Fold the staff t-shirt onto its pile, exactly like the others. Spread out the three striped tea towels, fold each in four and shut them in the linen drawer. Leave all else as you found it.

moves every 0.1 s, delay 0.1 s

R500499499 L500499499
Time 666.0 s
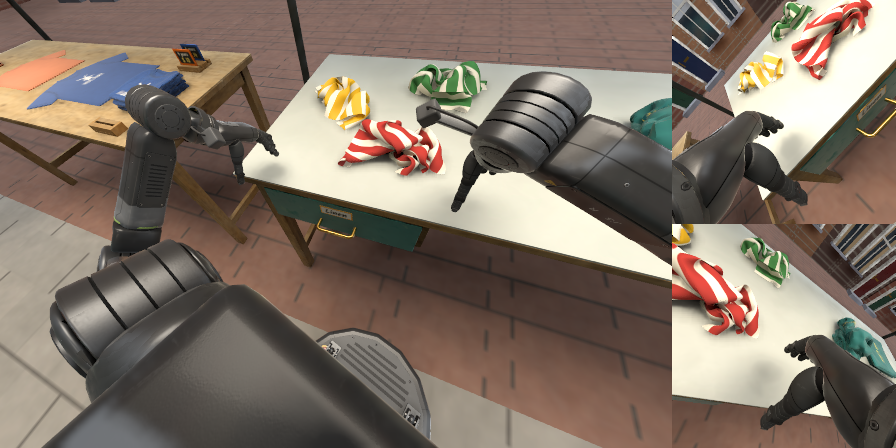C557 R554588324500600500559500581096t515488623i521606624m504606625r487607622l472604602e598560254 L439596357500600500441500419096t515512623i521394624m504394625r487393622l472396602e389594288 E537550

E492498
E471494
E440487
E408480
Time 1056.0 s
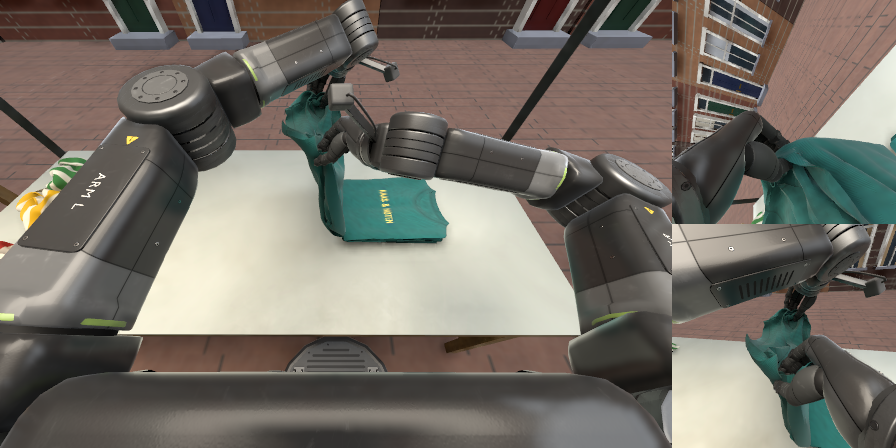C554 R490573344434573517511487599002t515536624i519555624m505551627r487547622l473586610e594562306 L489573402458590514495513401001t516466625i523449626m502450627r487452623l472451609e450539316 E500554

hold
hold
hold
hold
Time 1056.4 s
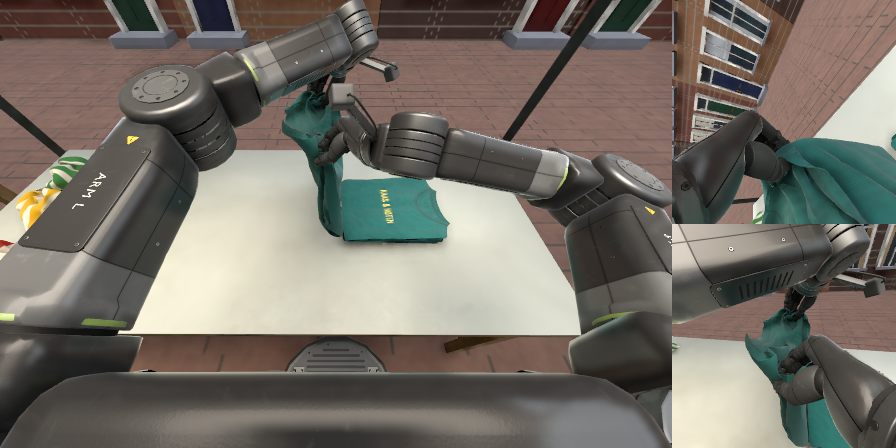C554 R491573344434573517511487598002t515536624i519555624m505551627r487547622l473586610e596562306 L490573402458590514495513401001t516466625i523449626m502450627r487452623l472451609e452539316 E500554

hold
hold
hold
hold
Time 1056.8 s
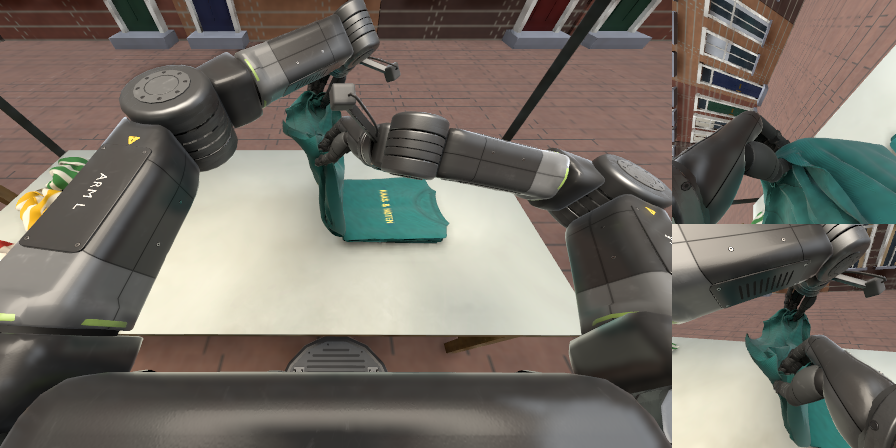C554 R491573344434573517511487599002t515536624i519555624m505551627r487547622l473586610e596562306 L490573402458590514495513401001t516466625i523449626m502450627r487452623l472451609e451539316 E500554

R498499499
R497499499 L497499499 B500499500
R497499499 L496499499 B500497500
R496499499 L495499498 B500496500
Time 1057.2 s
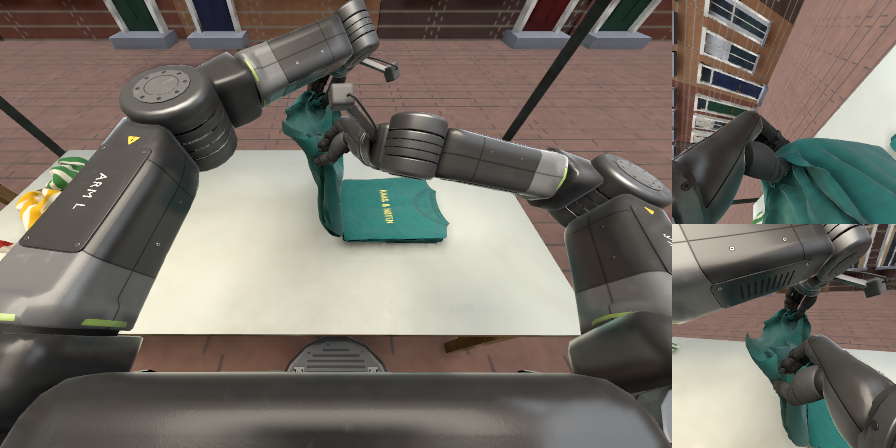C554 R490573344434573517511487599002t515536624i519555624m505551627r487547622l473586610e595562306 L490573402458590514495513401001t516466625i523449626m502450627r487452623l472451609e451539316 E500554

R496499498 L496498498 B500496500
R494498498 L494498498 B500495500
R492498498 L493498499 B500494500
R492499499 L492498499 B500493500
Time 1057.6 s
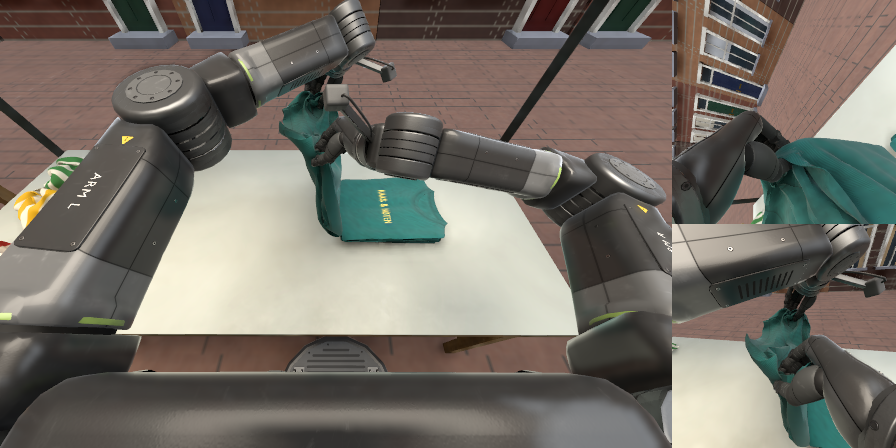C554 R488573344434573517511487599002t515536624i519555624m505551627r487547622l473586610e594562307 L488573402458590514495513401001t516466625i523449626m502450627r487452623l472451609e449539317 E500554

R492499499 L491499499 B500492500
R491499499 L490499498 B500491500
R490499498 L490499498 B500490500
R489499498 L489498499 B500490500
